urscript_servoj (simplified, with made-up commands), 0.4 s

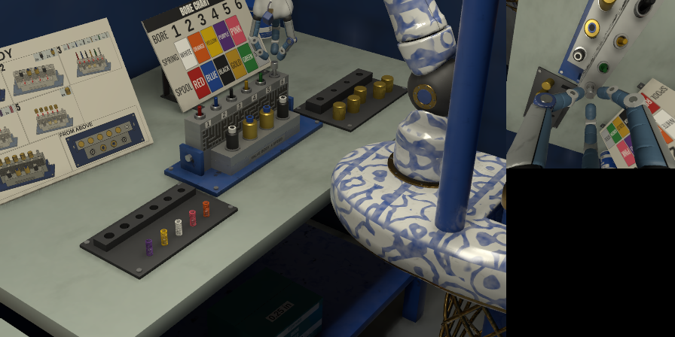R joints 1 25 -16 95 7 61 -19, 520 -108 193, -1 -1 -100, 100 1 -1, 23, tips 0 -19 147, 17 10 147, -17 10 147. Torso joints 542. Base. Camera -531 1280 938, 54 -67 -52, -78 -62 -1
servoj([0.0164, 0.4438, -0.2743, 1.6541, 0.1204, 1.0653, -0.3293])
rq_move(214)
set_thumb([0.000, -0.019, 0.147])
set_index([0.017, 0.010, 0.147])
set_middle([-0.017, 0.010, 0.147])
set_torso([0.542])
set_base([0.000, 0.000, 0.0000])

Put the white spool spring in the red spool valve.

servoj([-0.1361, 0.3609, -0.2413, 1.7957, 0.0887, 1.0056, -0.1436])
set_middle([-0.016, 0.010, 0.147])
